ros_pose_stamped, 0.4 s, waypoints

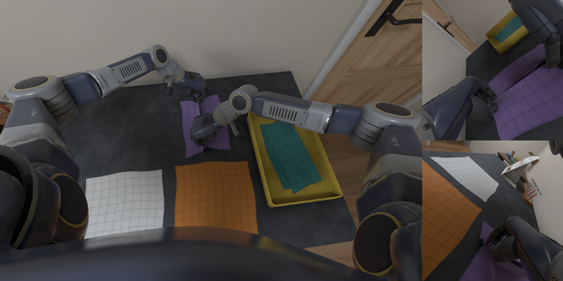R 382 60 37, 0 1 -100, -23 97 1, 0, tips 16 43 122, 21 57 125, 4 56 124, -13 54 121, -28 55 109. L 565 111 34, 0 0 -100, -25 97 0, 1, tips 16 -43 122, 21 -58 125, 4 -60 125, -13 -55 122, -28 -57 110. Base. Head 6 64. Camera 96 7 652, 43 4 -90, 10 -99 0
right_pose: {position: {x: 0.3817, y: 0.0603, z: 0.0370}, orientation: {x: -0.117, y: 0.993, z: 0.007, w: 0.002}}
right_gripper: {position: 0.0000}
right_thumb: {thumb_x: 0.0159, thumb_y: 0.0430, thumb_z: 0.1218}
right_index: {index_x: 0.0214, index_y: 0.0573, index_z: 0.1246}
right_middle: {middle_x: 0.0044, middle_y: 0.0560, middle_z: 0.1244}
right_ring: {ring_x: -0.0127, ring_y: 0.0536, ring_z: 0.1212}
right_little: {little_x: -0.0281, little_y: 0.0551, little_z: 0.1093}
left_pose: {position: {x: 0.5650, y: 0.1111, z: 0.0337}, orientation: {x: -0.125, y: 0.992, z: -0.001, w: 0.002}}
left_gripper: {position: 0.0010}
left_thumb: {thumb_x: 0.0155, thumb_y: -0.0429, thumb_z: 0.1223}
left_index: {index_x: 0.0208, index_y: -0.0580, index_z: 0.1247}
left_middle: {middle_x: 0.0036, middle_y: -0.0598, middle_z: 0.1247}
left_ring: {ring_x: -0.0126, ring_y: -0.0550, ring_z: 0.1221}
left_little: {little_x: -0.0278, little_y: -0.0567, little_z: 0.1096}
base: {forward: 0.0000, left: 0.0000, turn_left: 0.000}
head: {pan: 0.101, tilt: 1.120}

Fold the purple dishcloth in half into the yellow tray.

right_pose: {position: {x: 0.3817, y: 0.0610, z: 0.0520}, orientation: {x: -0.117, y: 0.993, z: 0.006, w: 0.001}}
right_thumb: {thumb_x: 0.0170, thumb_y: 0.0544, thumb_z: 0.1170}
right_index: {index_x: 0.0202, index_y: 0.0491, index_z: 0.1214}
right_middle: {middle_x: 0.0045, middle_y: 0.0531, middle_z: 0.1232}
right_ring: {ring_x: -0.0127, ring_y: 0.0543, ring_z: 0.1211}
right_little: {little_x: -0.0280, little_y: 0.0551, little_z: 0.1093}
left_pose: {position: {x: 0.5643, y: 0.1104, z: 0.0486}, orientation: {x: -0.125, y: 0.992, z: -0.001, w: 0.001}}
left_gripper: {position: 0.0000}
left_thumb: {thumb_x: 0.0171, thumb_y: -0.0546, thumb_z: 0.1172}
left_index: {index_x: 0.0208, index_y: -0.0500, index_z: 0.1215}
left_middle: {middle_x: 0.0039, middle_y: -0.0552, middle_z: 0.1228}
left_ring: {ring_x: -0.0125, ring_y: -0.0547, ring_z: 0.1220}
left_little: {little_x: -0.0277, little_y: -0.0567, little_z: 0.1096}
base: {forward: 0.0000, left: -0.0001, turn_left: 0.000}
head: {pan: 0.101, tilt: 1.119}
